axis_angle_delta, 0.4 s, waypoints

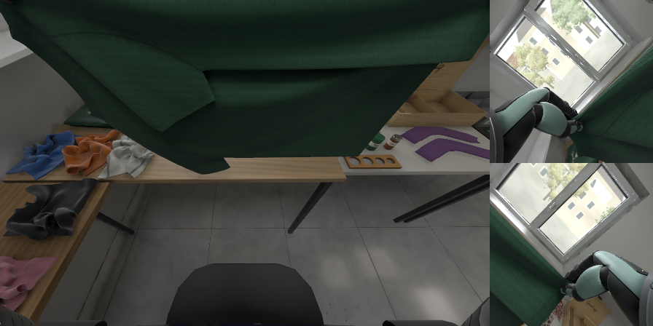R 432 -330 1367, 42 1 -91, 91 0 42, 0, tips 13 30 105, 18 41 105, 3 40 105. L 429 305 1366, 43 0 -90, -90 0 -43, 0, tips 13 -29 105, 18 -42 105, 4 -42 105. Base. Head 0 46. Camera 126 0 1387, 62 0 -78, 0 -100 0

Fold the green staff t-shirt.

right position: -0.2 0.0 0.1; rotation: -0.20 -0.98 0.03 0.1; thumb: 0.6 3.9 -2.4; index: -0.4 -2.6 -1.7; middle: 0.1 -1.2 -0.8
left position: -0.2 0.0 0.1; rotation: 0.16 -0.99 0.04 0.2; thumb: 0.6 -4.1 -2.5; index: -0.4 2.7 -1.7; middle: 0.1 1.3 -0.8
base: 0.0 0.0 0.0
